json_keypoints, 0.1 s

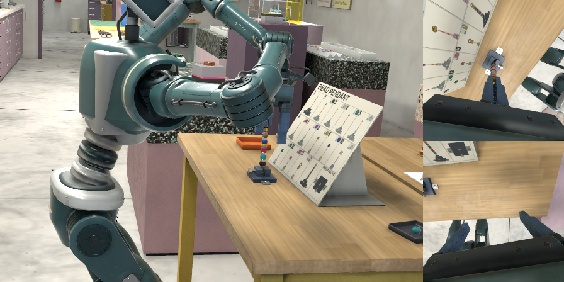R 297 -301 1054, 0 -1 -100, 0 -100 1, 110. L 424 -24 1020, 0 0 -100, -100 -7 0, 4. Base. Camera -395 -1645 1383, 36 90 -23, 93 -36 6
{"right": {"points": [297.2, -299.8, 1174.4, 296.7, -235.6, 1054.0, 296.7, -365.6, 1054.9]}, "left": {"points": [424.1, -23.6, 1139.6, 412.0, -24.7, 1019.7, 435.6, -22.9, 1019.6]}, "base": [0.0, 0.0, 0.000]}

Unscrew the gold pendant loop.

{"right": {"points": [297.8, -299.8, 1174.3, 297.3, -235.7, 1053.8, 297.3, -365.7, 1054.7]}, "left": {"points": [425.2, -23.1, 1139.5, 404.2, -24.8, 1019.5, 445.7, -21.7, 1019.4]}, "base": [0.1, 0.0, 0.000]}
